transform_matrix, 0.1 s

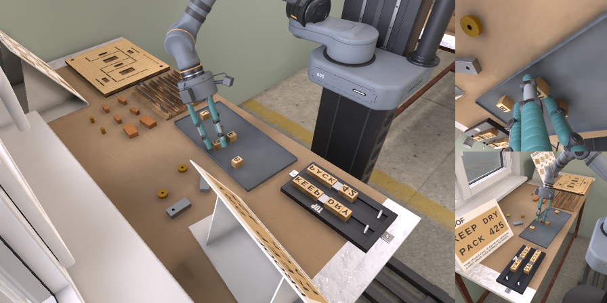R 494 -122 835, 3 47 -88, -7 -88 -47, 42. Base. Camera 948 442 1474, -48 -55 -69, -74 68 -3
matrix: 0.997 -0.073 0.029 0.494 -0.078 -0.880 0.468 -0.122 -0.009 -0.469 -0.883 0.835; gripper: 0.042
base: 0.000 0.000 0.000

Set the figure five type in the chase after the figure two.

matrix: 0.997 -0.073 0.032 0.494 -0.079 -0.881 0.467 -0.122 -0.006 -0.468 -0.884 0.832
